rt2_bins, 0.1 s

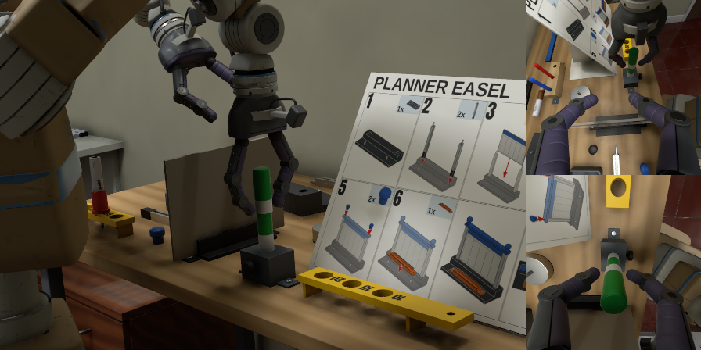R 359 -60 112, 0 -1 -100, -94 -34 0, 34, tips 0 -26 146, 0 25 146. L 359 85 222, 27 -66 -70, -95 -32 -6, 40, tips 0 28 146, 0 -28 146. Base. Camera -19 -1131 416, 32 92 -23, 93 -35 -7

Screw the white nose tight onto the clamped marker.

0 128 128 128 128 128 166 186 128 128 128 128 128 128 128 128 128 128 128 128 174 128 128 128 128 128 128 128 128 128
